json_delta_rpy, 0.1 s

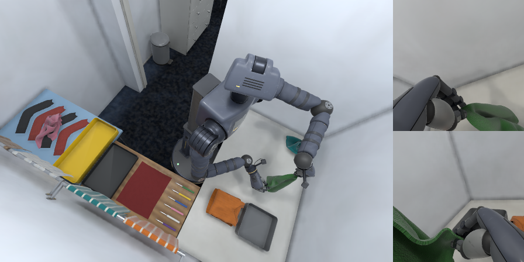R 515 -19 992, 79 36 -50, 50 -85 18, 0, tips 15 40 125, 22 50 126, 3 48 125, -13 47 121, -28 49 109. L 540 81 1178, 0 0 -100, -83 -56 0, 0, tips 16 -37 124, 22 -52 126, 4 -49 126, -13 -47 122, -28 -49 110. Base. Camera 149 -477 2085, -18 35 -92, 73 68 12

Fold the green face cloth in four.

{"right": {"position": {"x": 0.8, "y": -2.4, "z": 3.9}, "rotation": {"roll": -1.8, "pitch": 0.1, "yaw": 2.9}}, "left": {"position": {"x": -0.5, "y": 1.6, "z": -2.4}, "rotation": {"roll": -0.5, "pitch": 0.1, "yaw": -1.5}}}
